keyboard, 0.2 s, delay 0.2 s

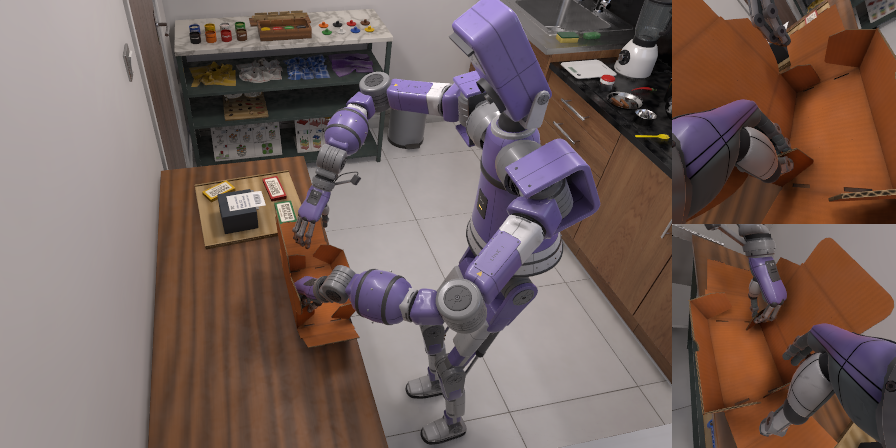R -34 1053 1109, 0 100 1, -53 1 -85, 85, tips 15 -3 124, 21 97 125, 4 97 125, -12 98 122. L -48 1137 907, -10 99 -2, 69 5 -73, 0, tips 15 -41 123, 22 -54 125, 6 -52 124, -11 -43 55. Base. Camera 2030, 2 67 74, 100 -2 0

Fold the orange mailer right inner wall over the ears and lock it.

R> a5 f3 w45 k1
